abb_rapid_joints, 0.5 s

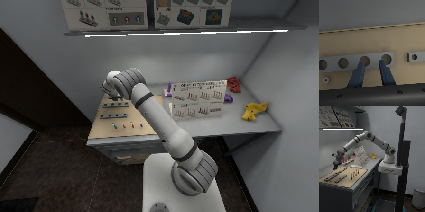R joints -42 54 74 -24 38 -121, 634 441 99, 37 0 -93, 1 -100 1, 30. Torso joints 583. Base. Camera 0 145 759, 63 -4 -77, -7 -100 0
MoveAbsJ [-41.9,54.2,74.1,-24.2,37.8,-121.1], vmax, fine, tool0;
g_MoveTo 29.9;
Set_torso [582.8];
Set_base [0.0,0.0,0.0];

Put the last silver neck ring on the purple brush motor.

MoveAbsJ [-49.7,66.0,53.3,-20.0,48.0,-122.5], vmax, fine, tool0;
